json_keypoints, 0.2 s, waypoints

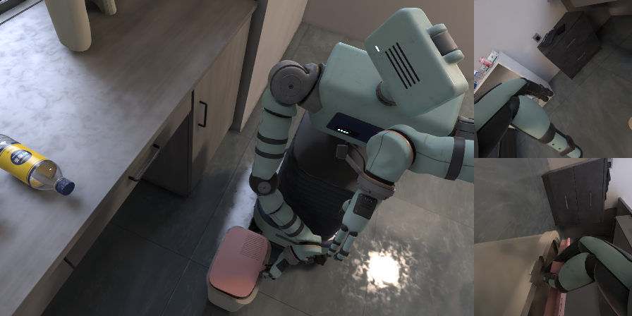R 448 -84 315, -2 -55 -84, 98 -18 10, 0, tips 10 35 103, 14 45 104, 6 38 52. L 503 -16 860, 0 0 -100, -100 0 0, 81, tips 13 10 103, 18 -89 104, 3 -89 105. Camera 844 -186 1433, -58 -12 -80, -37 92 13
{"right": {"points": [449.7, -18.0, 415.6, 437.8, -82.2, 314.4, 457.4, -85.8, 316.4], "thumb": [10.4, 34.9, 102.8], "index": [14.3, 44.9, 104.0], "middle": [5.6, 38.4, 52.0]}, "left": {"points": [503.9, -15.4, 979.9, 453.2, -15.9, 860.0, 553.8, -15.8, 859.7], "thumb": [12.7, 10.3, 103.3], "index": [17.8, -89.0, 104.3], "middle": [3.4, -89.5, 105.3]}}

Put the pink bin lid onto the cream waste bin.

{"right": {"points": [449.8, -18.3, 415.6, 437.8, -82.3, 314.3, 457.4, -85.9, 316.2], "thumb": [10.5, 33.5, 102.8], "index": [14.3, 46.3, 104.0], "middle": [5.5, 38.4, 52.2]}, "left": {"points": [504.1, -15.7, 979.7, 453.4, -16.1, 859.9, 554.0, -16.1, 859.5]}}
